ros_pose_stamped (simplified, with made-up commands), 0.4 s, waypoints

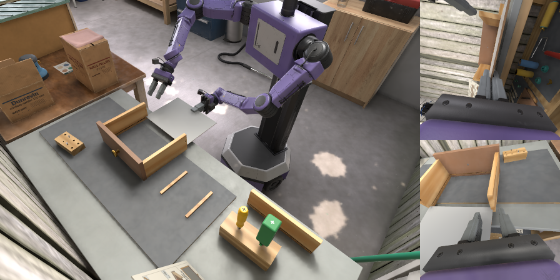R 677 -127 870, 70 42 -58, 50 -86 -1, 39. L 517 -19 784, 95 30 7, 6 2 -100, 7. Base. Camera 947 845 1624, -36 -57 -74, -87 49 4
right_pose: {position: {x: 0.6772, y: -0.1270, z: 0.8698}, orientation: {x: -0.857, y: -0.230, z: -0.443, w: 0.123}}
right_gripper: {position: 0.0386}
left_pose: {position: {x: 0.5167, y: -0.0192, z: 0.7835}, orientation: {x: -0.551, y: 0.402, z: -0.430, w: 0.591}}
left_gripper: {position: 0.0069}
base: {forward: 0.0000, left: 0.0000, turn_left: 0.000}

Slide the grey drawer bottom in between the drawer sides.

right_pose: {position: {x: 0.7207, y: -0.1029, z: 0.8782}, orientation: {x: -0.876, y: -0.134, z: -0.458, w: 0.072}}
left_pose: {position: {x: 0.5199, y: -0.0166, z: 0.7836}, orientation: {x: -0.545, y: 0.403, z: -0.434, w: 0.593}}
left_gripper: {position: 0.0004}
